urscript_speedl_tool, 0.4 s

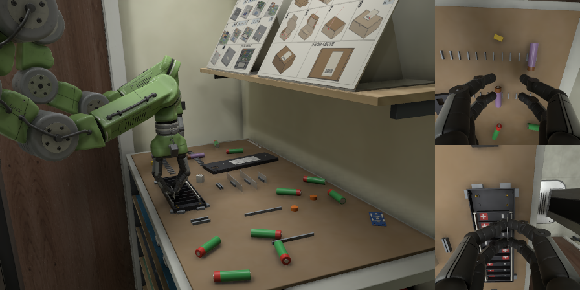R -141 370 998, 0 100 0, -95 0 -32, 0, tips 18 -6 146, 18 6 146, -18 6 146, -18 -6 146. L -175 334 1403, 0 100 0, -32 0 95, 40, tips 18 28 147, 18 -27 147, -18 -27 147, -18 28 147. Base. Camera 1279, -1 25 97, 100 5 0

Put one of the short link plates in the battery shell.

speedl(in_tool([-0.003, 0.004, 0.006, 0.01, -0.17, 0.00]), a=5) # right
rq_move(255) # right
set_thumb([0.000, 0.000, 0.000]) # right
set_index([0.000, 0.000, 0.000]) # right
set_middle([0.000, 0.000, 0.000]) # right
set_ring([0.000, 0.000, 0.000]) # right
speedl(in_tool([0.000, 0.000, 0.000, 0.00, 0.00, 0.00]), a=5) # left
rq_move(173) # left
set_thumb([0.000, 0.000, 0.000]) # left
set_index([0.000, 0.000, 0.000]) # left
set_middle([0.000, 0.000, 0.000]) # left
set_ring([0.000, 0.000, 0.000]) # left
set_base([0.000, 0.000, 0.000])
